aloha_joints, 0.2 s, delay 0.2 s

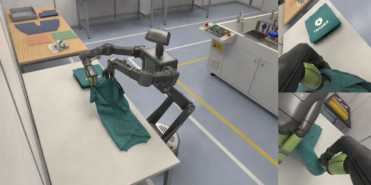R joints 98 23 -82 61 -54 76 125, 558 -37 256, 1 13 -99, -5 99 13, 0, tips 16 45 124, 22 50 126, 7 52 127, -13 47 121, -28 49 109. L joints 112 21 -95 94 119 -60 -17, 424 -45 248, 0 9 -100, -6 99 9, 0, tips 16 -31 123, 21 -45 124, 5 -44 124, -12 -47 122, -28 -103 103. Torso joints 369. Base. Camera 991 1458 1274, -39 -71 -58, -88 47 2
[1.958, 0.370, -1.665, 1.644, 2.073, -1.055, -0.288, 0.00, 0.016, -0.031, 0.123, 0.021, -0.045, 0.124, 0.005, -0.044, 0.124, -0.012, -0.047, 0.122, -0.028, -0.103, 0.103, 1.706, 0.402, -1.423, 1.059, -0.940, 1.329, 2.174, 0.00, 0.016, 0.045, 0.124, 0.022, 0.050, 0.126, 0.007, 0.052, 0.127, -0.013, 0.047, 0.121, -0.028, 0.049, 0.109, 0.369, 0.000, 0.000, 0.000]

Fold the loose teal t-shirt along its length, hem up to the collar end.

[1.932, 0.179, -1.730, 1.525, 2.025, -1.029, -0.240, 0.00, 0.017, -0.041, 0.120, 0.020, -0.037, 0.120, 0.004, -0.043, 0.122, -0.012, -0.047, 0.122, -0.028, -0.103, 0.103, 1.600, 0.529, -1.396, 1.103, -0.912, 1.315, 2.047, 0.00, 0.021, 0.083, 0.101, 0.018, 0.024, 0.112, 0.005, 0.037, 0.118, -0.013, 0.048, 0.122, -0.028, 0.048, 0.109, 0.369, 0.000, 0.000, 0.000]
